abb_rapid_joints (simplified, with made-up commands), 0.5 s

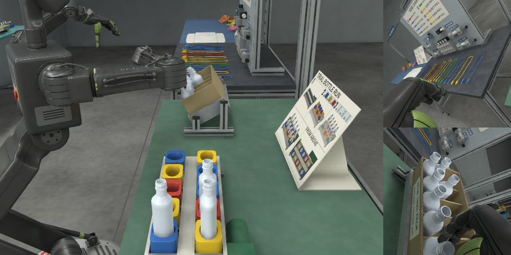R joints 92 17 -92 106 34 -81 55, 537 20 183, 43 -25 -86, 81 54 25, 16, tips 15 30 124, 24 62 125, 6 61 125, -10 40 64, -21 40 58. L joints 108 95 -67 133 71 -89 52, 374 414 336, 30 10 -95, -89 -32 -31, 96, tips 15 12 123, 21 -106 124, 4 -106 125, -13 -107 122, -28 -104 102. Torso joints 353. Base. Camera -144 -1337 654, 43 81 -39, 88 -48 -2
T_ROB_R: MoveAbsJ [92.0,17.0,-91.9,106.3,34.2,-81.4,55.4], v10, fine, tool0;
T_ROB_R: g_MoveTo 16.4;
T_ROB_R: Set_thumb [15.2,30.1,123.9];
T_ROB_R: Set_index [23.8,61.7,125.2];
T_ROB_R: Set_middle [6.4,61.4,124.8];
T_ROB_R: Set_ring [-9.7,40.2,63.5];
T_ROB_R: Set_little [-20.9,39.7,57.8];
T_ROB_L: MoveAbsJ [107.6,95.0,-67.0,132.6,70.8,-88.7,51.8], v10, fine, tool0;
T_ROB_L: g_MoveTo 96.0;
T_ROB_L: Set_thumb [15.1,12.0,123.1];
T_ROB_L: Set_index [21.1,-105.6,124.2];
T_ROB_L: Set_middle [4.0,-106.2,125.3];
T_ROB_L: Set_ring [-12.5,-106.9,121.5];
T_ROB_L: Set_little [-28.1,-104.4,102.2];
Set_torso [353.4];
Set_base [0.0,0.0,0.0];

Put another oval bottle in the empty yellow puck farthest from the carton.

T_ROB_R: MoveAbsJ [96.4,14.9,-88.9,108.0,39.6,-86.1,55.5], v100, fine, tool0;
T_ROB_R: g_MoveTo 0.6;
T_ROB_R: Set_thumb [17.1,50.6,117.1];
T_ROB_R: Set_index [21.6,49.7,121.7];
T_ROB_R: Set_middle [5.4,50.5,120.9];
T_ROB_R: Set_ring [-9.7,40.2,58.7];
T_ROB_R: Set_little [-20.2,40.6,53.5];
T_ROB_L: MoveAbsJ [107.6,95.2,-67.1,132.7,70.8,-88.6,51.8], v10, fine, tool0;
Set_base [-0.1,-0.1,0.0];
